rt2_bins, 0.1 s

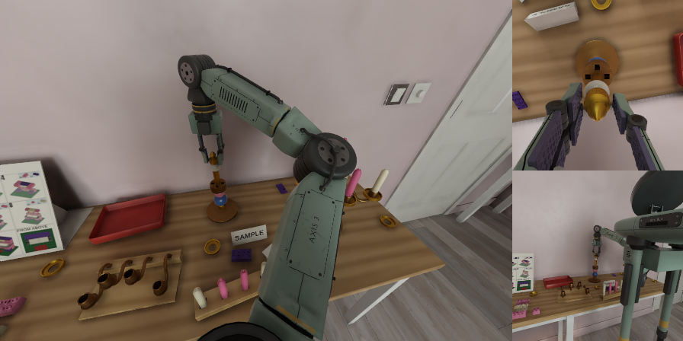R 738 13 262, 0 0 -100, 21 98 0, 35. Base. Camera 241 -19 560, 78 -18 -59, -22 -98 0

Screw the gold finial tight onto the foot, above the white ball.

0 128 128 128 128 128 168 180 128 128 128
